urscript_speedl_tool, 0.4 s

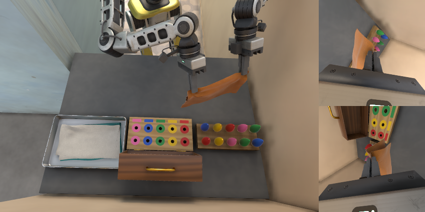R 133 534 280, 22 79 -57, -29 61 74, 2. L 324 534 355, 22 79 -57, 29 -61 -73, 2. Base. Camera 1561, 2 93 37, 100 -2 0

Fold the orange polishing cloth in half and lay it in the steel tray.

speedl(in_tool([0.000, 0.000, 0.000, 0.00, 0.00, 0.00]), a=5) # right
rq_move(246) # right
speedl(in_tool([0.000, 0.000, 0.000, 0.00, 0.00, 0.00]), a=5) # left
rq_move(250) # left
set_base([0.000, 0.000, 0.000])
